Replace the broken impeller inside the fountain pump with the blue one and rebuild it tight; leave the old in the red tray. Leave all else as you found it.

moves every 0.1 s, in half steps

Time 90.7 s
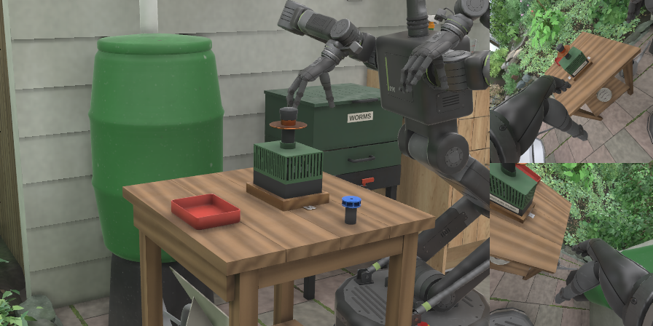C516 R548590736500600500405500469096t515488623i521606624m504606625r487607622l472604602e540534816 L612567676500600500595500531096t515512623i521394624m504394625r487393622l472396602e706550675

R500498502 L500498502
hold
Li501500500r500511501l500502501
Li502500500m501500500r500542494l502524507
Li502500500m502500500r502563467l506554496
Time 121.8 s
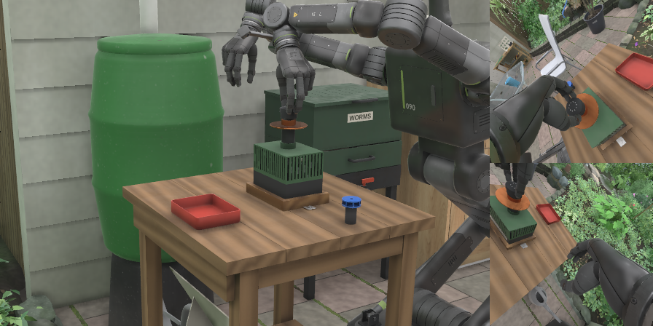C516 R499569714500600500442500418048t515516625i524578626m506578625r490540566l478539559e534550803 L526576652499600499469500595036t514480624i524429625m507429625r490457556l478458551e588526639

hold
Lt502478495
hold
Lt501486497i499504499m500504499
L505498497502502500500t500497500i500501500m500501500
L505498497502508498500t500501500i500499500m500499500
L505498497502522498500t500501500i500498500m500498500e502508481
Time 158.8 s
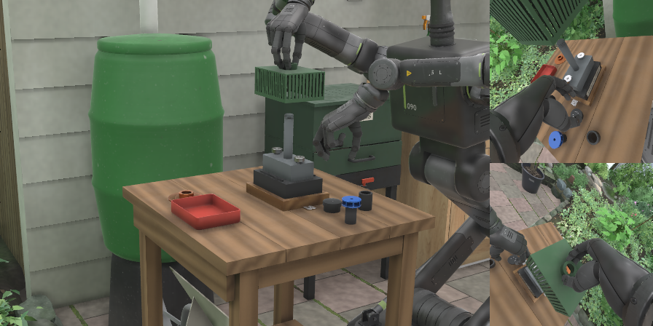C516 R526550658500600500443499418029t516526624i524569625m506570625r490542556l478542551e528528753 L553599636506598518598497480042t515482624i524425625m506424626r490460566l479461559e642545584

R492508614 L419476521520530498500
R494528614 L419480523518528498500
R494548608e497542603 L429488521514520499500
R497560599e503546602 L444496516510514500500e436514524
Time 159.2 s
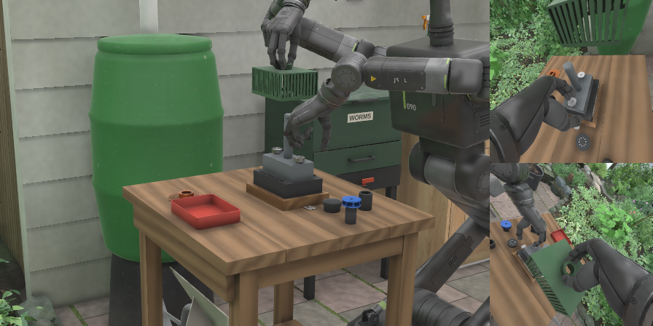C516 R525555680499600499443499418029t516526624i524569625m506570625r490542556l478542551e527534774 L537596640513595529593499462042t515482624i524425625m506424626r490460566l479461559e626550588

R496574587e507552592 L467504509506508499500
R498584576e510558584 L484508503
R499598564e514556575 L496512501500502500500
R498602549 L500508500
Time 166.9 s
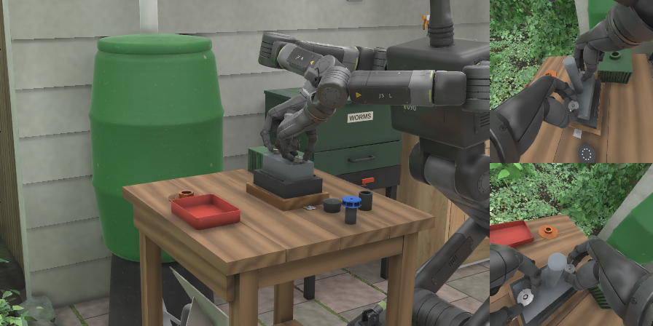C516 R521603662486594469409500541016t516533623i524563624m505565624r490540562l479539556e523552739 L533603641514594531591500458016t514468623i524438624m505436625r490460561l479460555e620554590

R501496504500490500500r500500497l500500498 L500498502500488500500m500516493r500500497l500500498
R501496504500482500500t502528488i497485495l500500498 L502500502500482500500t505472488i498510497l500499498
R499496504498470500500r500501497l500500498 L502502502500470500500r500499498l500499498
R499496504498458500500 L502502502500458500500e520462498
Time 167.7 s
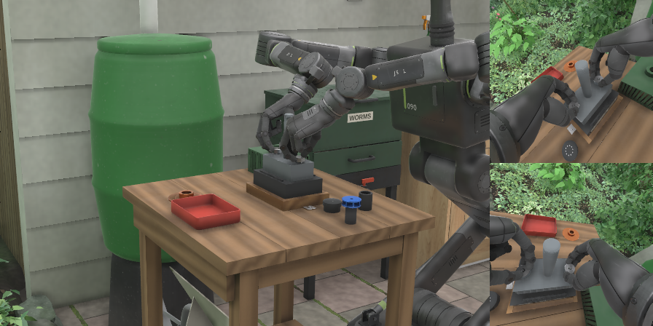C516 R520603662504594466401500487016t516532624i523563625m506564625r490541557l478541552e520552756 L533602641496594534599500512008t516462622i523441624m505436625r490458557l478458551e626539591

R498496500500438500500t501529488r499501499l500501499 L505506503500438498500e491488508
R498498500498432500500 L505506503500432500500r500499499
R498498498500426498500 L505506503500426500500
R498498498500424498500 L505504503500422500500e455482530
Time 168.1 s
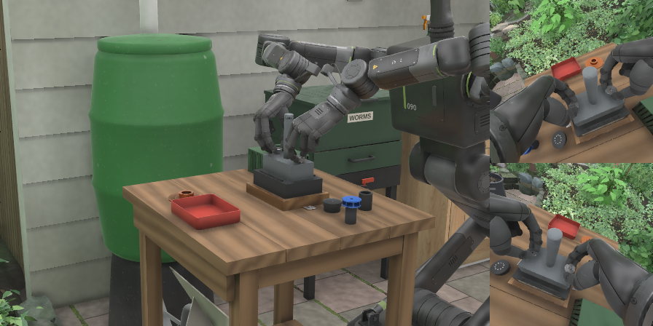C516 R520603663517594471414500449016t515532624i523562625m506564625r490542556l478541551e521555768 L533602641483594530587500550008t516462622i523441624m505436625r490458556l478458551e624536593

R498498498500424500500 L503504503498420500500
R498498498498424500500 L503504503498422500500
R499498496498422500500 L503504503498422500500e430484556
R499498496500424500500 L502504502500424500500
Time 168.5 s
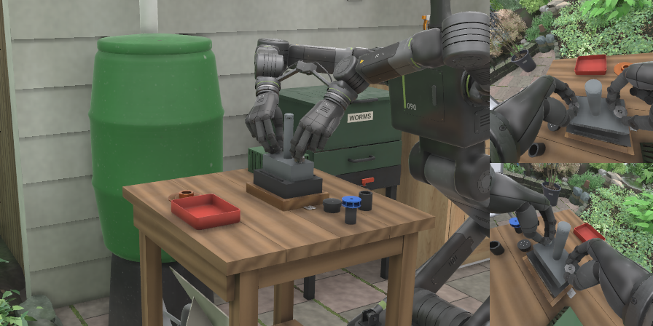C516 R520603663531594485456500410016t515532624i523562625m506564625r490542556l478541551e521558771 L533602642469594515544500590008t516462622i523441624m505436625r490457556l478458551e612532602

R501498496500424500500 L502504502500424500500
R501498496498430500500 L502504502500430500500e437502560
R503498495498438500500 L502504502498440498500
R503496495498454502500 L502504500498454498500
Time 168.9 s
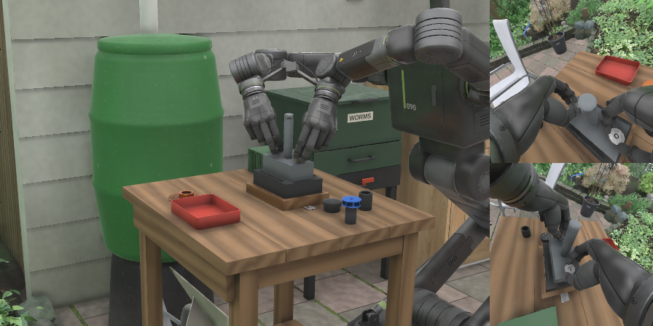C516 R520603663535594500500500400016t515532624i523562625m506564625r490542556l478541551e520565763 L533602642465594500501500600008t516462622i523441624m505436625r490457556l478458551e601531613

R503496495500466502500 L504504499500466498500
L504504499500480500500
R503498497
hold
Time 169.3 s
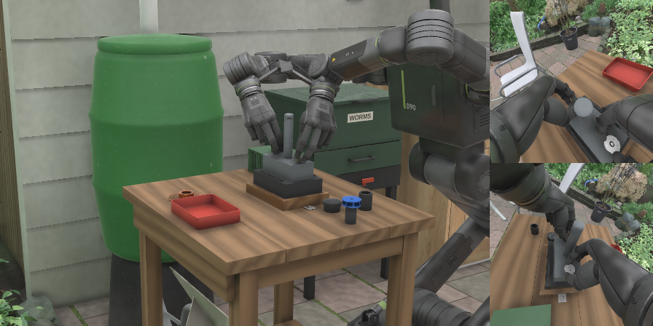C516 R520603662534594503510500401016t515531624i523561625m506564625r490542556l478541551e519566758 L533602642465594497489500599008t516462622i523441624m505436625r490457556l478458551e598532616

R504498499500500500500 L503504497
hold
L502498500500500500500
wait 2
Rt502530487i499487496r500501499
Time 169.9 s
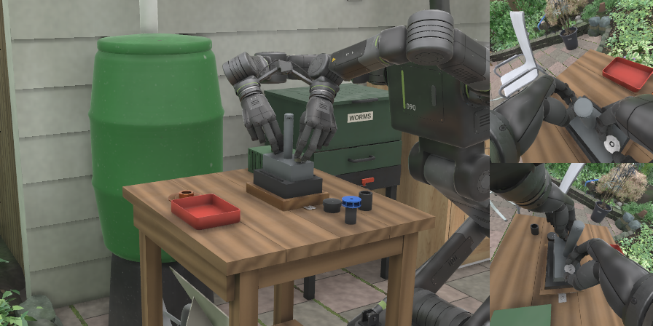C516 R520603662534594503511500401016t515531624i523561625m506564625r490542556l478541551e519566759 L533602642465594497489499599008t516462622i523441624m505436625r490457556l478458551e598532616

hold
Rt501518494i499493498m499492497 L503500497t502480491i499509496m501513493r500500501
Rt500502500i499500500m500499500r500499500 L503504497t501492497i499502499m501507497r500502502l500500502
R503498497500506502500t500499500i499501500m500501500 L503504495500506498500t499507502i500494501m501499499r500502506l501503505
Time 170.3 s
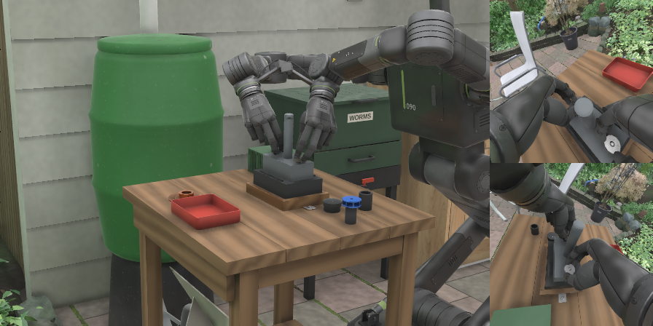C516 R520603662534594503510499401017t514530624i524562625m506564625r490543556l478541551e519566759 L533602642465594497489499599008t516462622i524441624m506436625r490458557l478458551e598532616

R504498499500516502500t501499500i499502500 L503504495500516498500t499513503i500490502m501495500l501503507
R502500502500530500500t501499499i499502499m500502499 L503506495500530498500t498515503i500489502
R500500502500546500500t501499500i500503500m500503500 L502506498500546500500t498515503i500494501r500500502l500500504
R501498504502560502500t500497500i500503500m500504500 L502506500500560500500t497516502i500499499r500500502e545498454
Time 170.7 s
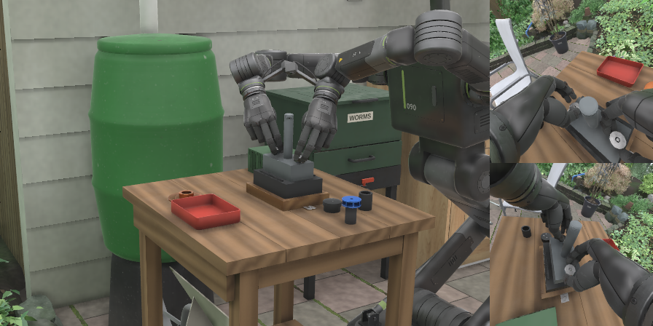C516 R520603662534594497491500400023t515528624i523564625m506566625r490542556l478541551e520565764 L533602641466594503508500600021t518467623i523430626m506431625r490460562l479461558e602532611

R503498505502572502500t500497500m500502500 L502506500500572500500t496517502r500500502
R505498505500578500500t500498500e507452533 L502506498500580500500t496514501i500501500r500500502
R505498503498578500500m500499500 L501498496500580500500t499499500r500500502
R507498503500580500500t500501500 L501496496500580500500t501493500
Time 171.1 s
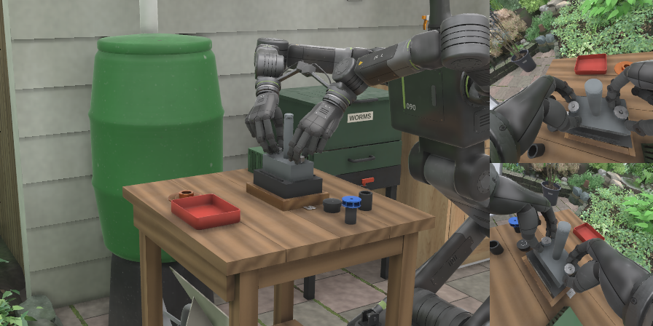C516 R520603663528594482445500417027t514525624i523566625m506568625r490542556l478541551e521556771 L532603641472594519555500583037t514483625i523431625m507431625r490460565l478461560e614533600

R507500503500580500500t501500500i501501500r500499504l500499504 L501498496500580500500e563522452
R504498501500580500500m500501500l500499503 L499498496500580502500
R502498502498580500500i500501500m500500501 L498498498500578502500
R504496501498578500500m500500501r500500502l501500502 L498498498500576500500e529514482
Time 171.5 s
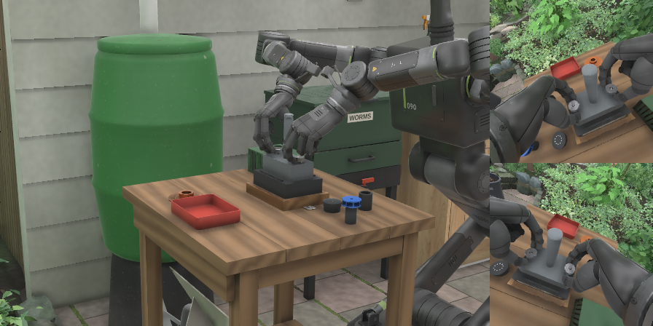C516 R520603663517594471413500451027t515525624i524567625m506568625r490541559l478540554e521553766 L533603641484594530588500548030t515476625i523431625m507431625r490460566l478461560e624538592

R504496501500572500500r500500502 L498498498500570500500
R504498501500568500500r500500502e503484426 L496496499500568502500
R504500501500568500500i500501500r500500502l500500502 L496498501500568502500e494576481
R506500501500572500500r500500502 L496498501500572502500e482602483
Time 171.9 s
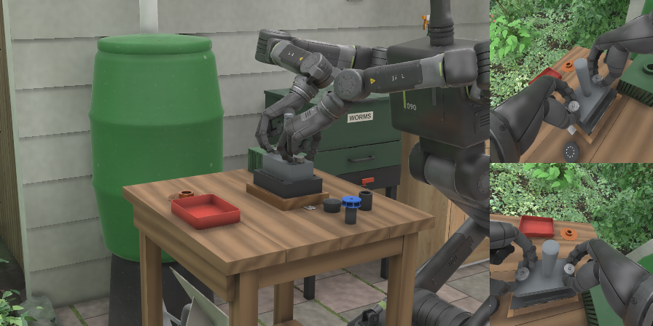C516 R520603663498594465400500503028t515525624i523568625m506568626r490541562l478540556e521550753 L532603641501594534600500497029t515476625i523431625m507431625r490460566l478461560e626545589

R506496499500572500500r500500502l500500502 L500498500500572500500
R506496499500568500500r500500502 L500498502500570500500
R504498501500556500500r500500502e517496435 L499496506500560502500
R504500501500544498500i501500501l500499501e518482449 L500498508500546502500
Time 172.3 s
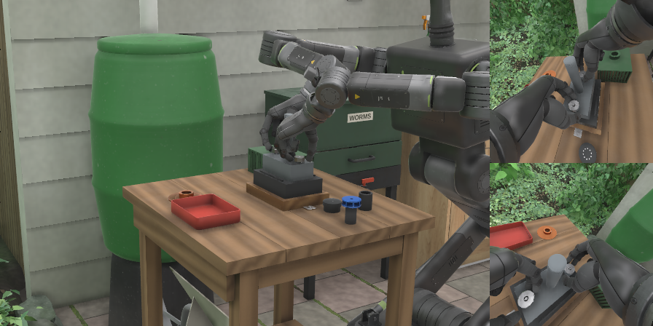C516 R521603662483594470412500547028t515525624i523568625m506568626r490541565l478540558e524550737 L532603641516594530588500453029t515476625i523431625m507431625r490460566l478461560e619559590

R502498502500530500500m500501500 L501498506500530502500
Re508488482
R500498502502504500500l501500501 L500498502500504500500
Rr500500501
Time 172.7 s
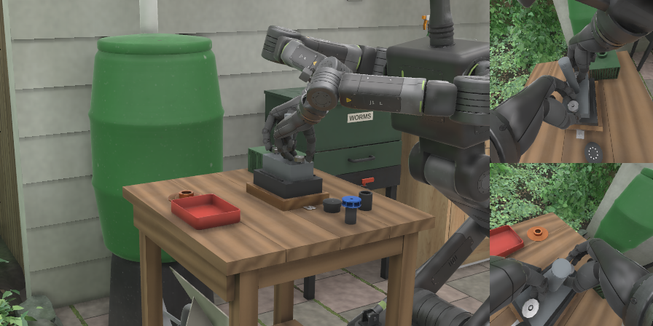C516 R521603662479594472419499559029t515525624i524568626m506569626r490541565l478539559e526547733 L532603641520594528581501442029t515476625i523431625m507431625r490460566l478461560e616560591

hold
hold
hold
Rt500504501i500493500m500494500 Lt500494500i500505500m500505500
R501498504 L500496502498500500500
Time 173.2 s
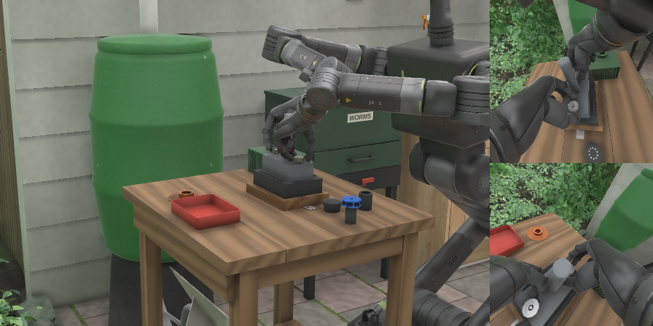C516 R521603662480594473419500558026t515526624i524567626m506568626r490541566l479540560e526547733 L532603641520594528581501442027t515474625i523433626m507432625r490460566l478461560e616561591

Rt500505500i500493500m500494500 Lt500494500i500506500m500505500
R503498503498496500500t500506499i499498499m500500499 L500498502498496500500t500498500i500501500m500499500
R502498502498488500500t500507498i499495498m500497498r500500499l500500499 L502498502500488500500t500493498i500503499m500503499l501500499
R502498502500476500500t501513496i498492497m499493497r500500497l500500497 L504498501500476500500t501487496i499506498m499506498r500500497l501500497
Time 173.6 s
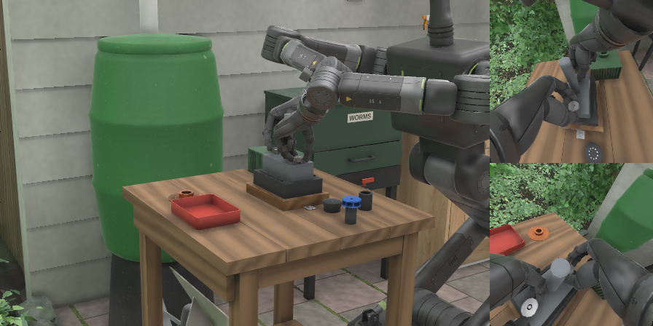C516 R521603662480594472418500557020t516530625i524563626m507565626r490541566l479540560e525547734 L532603641519594528582500443021t515471625i524436626m507434626r490460566l478461560e617560591

R499498504500462500500t501516495i498489497m499490497 L504498501500460500500t502482494i499509497m499509497
R499496504500448500500r500500497l501500497 L504498501500448500500r500500497l501500497e534464487
R499496504500436500500r500500497 L504498501500436500500i499510497m500508497r500500497l501500498
R499498504500430500500l501501498e486500581 L504498501500430500500l500500498
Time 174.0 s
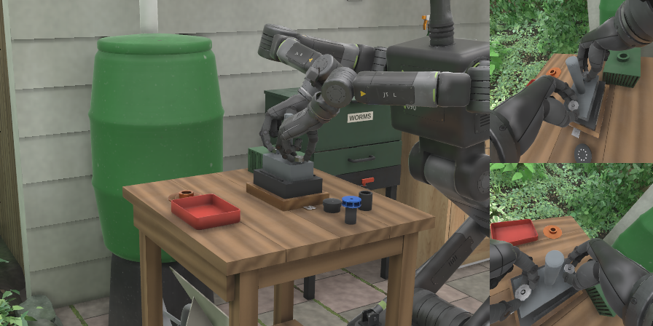C516 R520603662491594467404499526017t516531624i524562626m506564625r490541562l479540556e523547744 L532603641509594533597500474018t514469624i524437625m506436625r490460562l479461556e624554588

R498498502500428498500r500500497l500500498 L504498501500428500500t503483495r500500497l500500498
R498498502500428498500 L507498503500430498500e509462504
R498498502500428500500t500516495r500501497l500500498 L505498503500430498500r500499497l500499498e497484505
R498498500498424500500 L505498503500424500500
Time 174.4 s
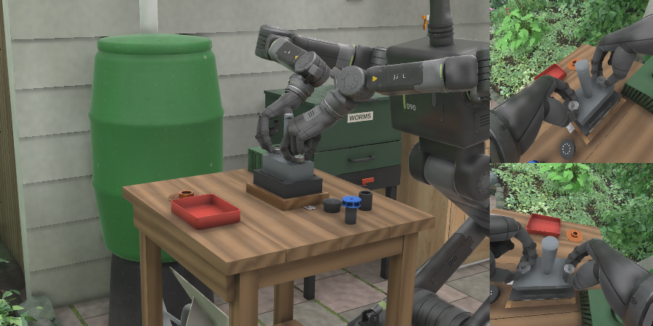C516 R520603663507594467402500478017t516531624i524562626m506563625r490541559l479540553e521548760 L533603641493594533598499521017t514469624i525437625m506436625r490460559l479460554e627546589

R500498500500420498500e502514565 L505498503500418500500
R500500500500418498500r500501498l500501499 L505498503500418502500r500499498l500499498
R500500498500418500500 L505496503500418502500
R500500498500422500500 L505498503500420500500e435482542
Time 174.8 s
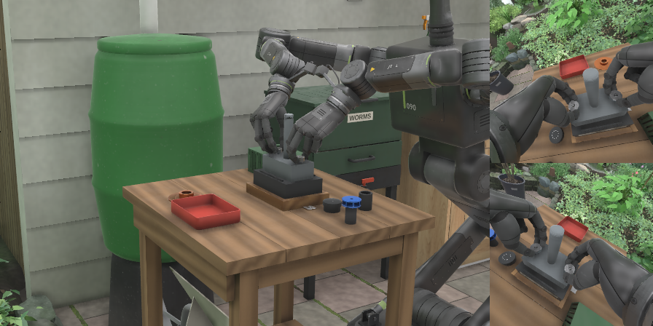C516 R520603663523594476428500430017t515531624i524562626m506564625r490542557l478541552e521551770 L533603641476594525572500569017t515469624i525437625m506436625r490458556l478459551e619543593

R500498498500424498500t500515495r499501499l500501499 L503498503500422500500r499498499
R500498498500424498500 L503498503500424500500
R501498496498424498500 L503498503500424500500e432492557
R501498496500428498500 L503498503500428500500e439486560
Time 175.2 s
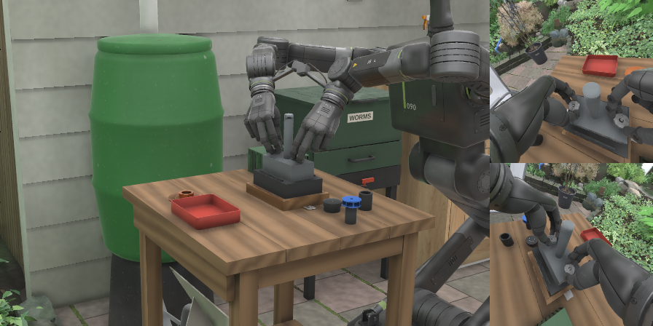C516 R520603662533594491472500404017t515530624i524561626m506564625r490543556l478542551e520558768 L533603642467594509527500596017t515469624i525437625m506437625r490457556l478459551e605540603

R502498498500438500500 L503496503500438500500
R503498497498450500500 L502496502500450500500e461494545
R504498499498464500500 L502498502500464500500
R504498499500480500500 L502498500500482500500
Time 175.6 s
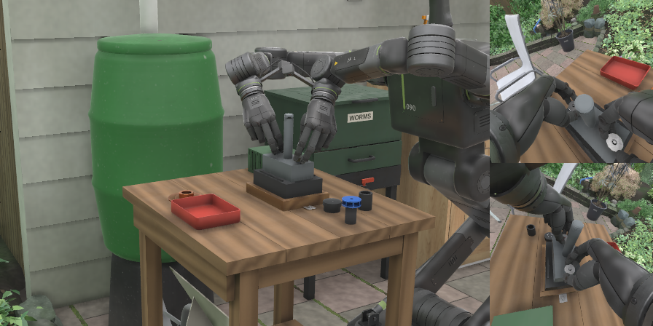C516 R520603662534594501505499400017t515530624i523561626m506563625r490543556l478542551e519563760 L533603642465594498495500600017t515469624i525437625m506437625r490457556l478459551e597539613

hold
Lt504483494i497509497
hold
hold
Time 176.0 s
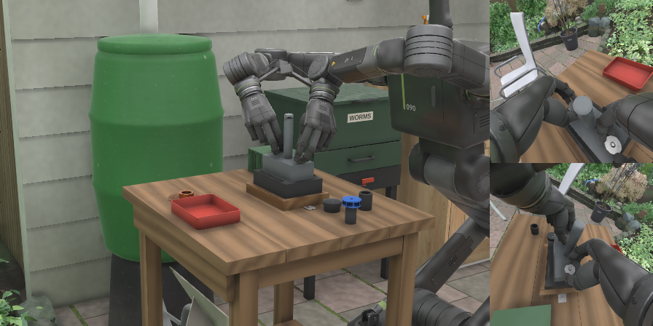C516 R520603662534594503511500401017t514530624i523561626m506563625r490543556l478542551e519564759 L533603642466594496490500599018t515470624i523437625m506437625r490457556l478459551e597539613

hold
hold
R504498499 L503498497
hold
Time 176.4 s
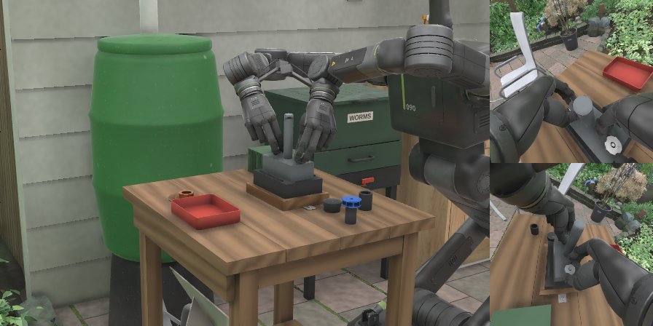C516 R520603662534594503510500401017t514530624i523561626m506563625r490543556l478542551e519564759 L533603642466594496490500599018t515470624i523437625m506437625r490457556l478459551e597539613

hold
Ri499492497m500493497 Lt503483495m500505498
Rt501507498i500496499m500496499 L503498497t501492498i500504499m500502499
R504500499500502500500t500499500i500501500m500500501 L503498497500502500500t500501500i500499500m500499500
R504500499500512500500m500501500 L503498497500510500500
R502500502500524500500t500499500i499502500m500502500e503486522 L503498497500524500500t500501500i500498500m500498500
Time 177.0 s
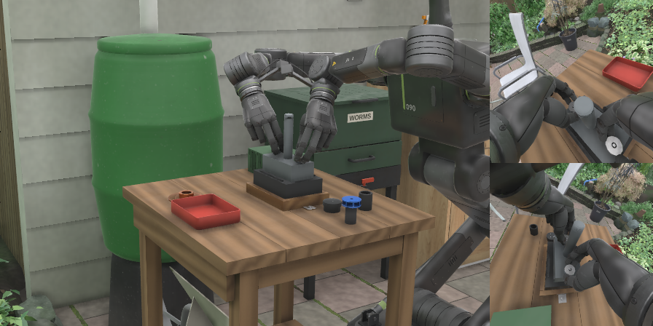C516 R520603662534594502508500400020t514528624i524562626m506564625r490543556l478542551e519563760 L533603641466594497492500600021t516473625i523436625m506437625r490457556l478459551e598539612

R502500502500540500500t500499500i500503500m500503500 L503498497500540500500t500501500i500498500m500497500
R503500503502554502500t500497500i500504500m500504500 L503498495500554500500t500502500i500496500m500496500
R503500503502566502500t501496500i500506500m500505500r500499502l500500502 L501500496500566500500t500502499i500497500
R503500503500574500500t501498500m500505500r500498506l501498505 L501498494500572500500t500502500r500501502l500501501
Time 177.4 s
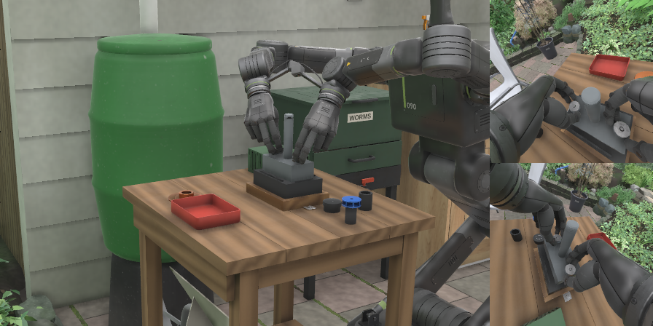C516 R520603662533594492474501403027t514525624i523566626m506567625r490542556l478542551e520558767 L533603641467594508526500597027t515474624i523433625m506433625r490457556l478459551e605538604

R503500503500576500500m500504501r500499504l500499503 L501498496500576500500t500501500i500499500r501504503l501503503e568510443
R507500505500576500500m500503501l501498505 L501498496502576500500m500499500r500501505l501502505
R505500503500578500500r500500502e501482496 L499496496502578500500r500501504e570516454
R503500503500580500500 L497494497500578500500r500499505
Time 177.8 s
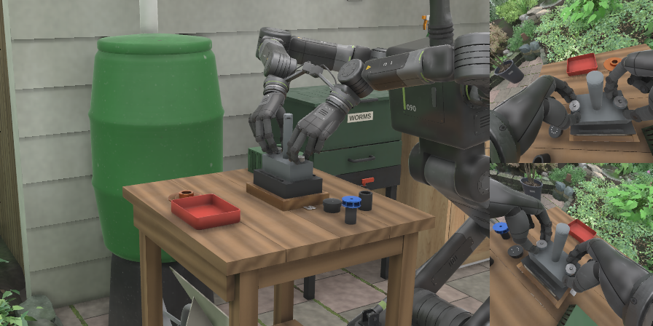C516 R521603662524594476430500429030t514525624i523569626m506571625r490541561l478539557e521551771 L533603641477594524571499571029t515476624i523432625m506432625r490459561l479461555e619541594

R503500503500582498500r500500502l500500502 L498498498500580500500l500500502
R505500503500582500500r500500502 L498500500500580500500r500500502e540518475
R504498501500580500500m500500501r500500502 L496498499502578502500r500500502l500500502
R504498501502576500500r500500502e503482420 L496496499500574502500m500499501
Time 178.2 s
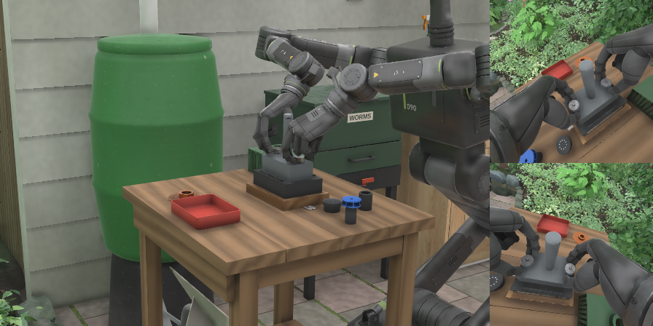C516 R521603662508594466403499475031t514525624i523569626m506571625r490541564l478539559e521549761 L533603641493594533597499524029t515476624i523432625m506432624r490459564l478461558e626544589

R504500501502574500500m500499501 L496496499500572502500r500500502l501500502e494542493
R506500501502574500500m500499500r500499501 L497496503500572500500r500501501e479566496
R508500500500574500500m500498499r500499501e516484411 L499500504500574500500i501500500
R506498499500570500500e519486416 L499500504500572502500
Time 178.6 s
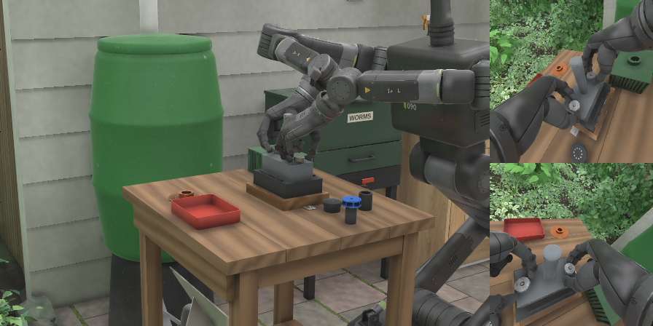C516 R521603662493594466402500519030t515525624i523569626m506570626r490540565l478539559e523546745 L532603641507594534598499482029t515476624i523432625m506431625r490460566l479461559e624555588

R504496499500562500500 L499498504500564502500
R504496501500548500500 L499498506500550500500
R504496501500534500500 L501496506500534500500
R503498503 L501498504500518500500
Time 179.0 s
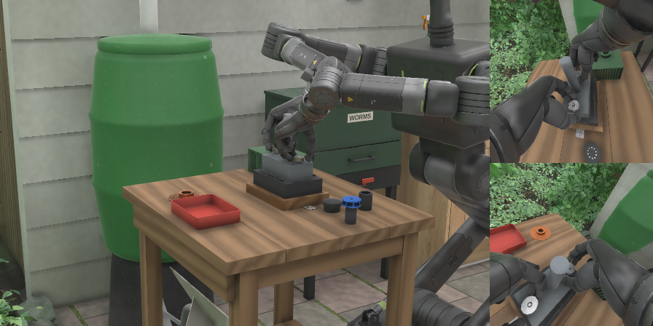C516 R521603662480594471417500556030t515525624i523569626m506569625r490540566l478539559e526546734 L532603641520594529583500444029t515476624i524432625m506431625r490460566l479461559e616561591

hold
hold
R500498502500500500500
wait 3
R499498504 L501498504
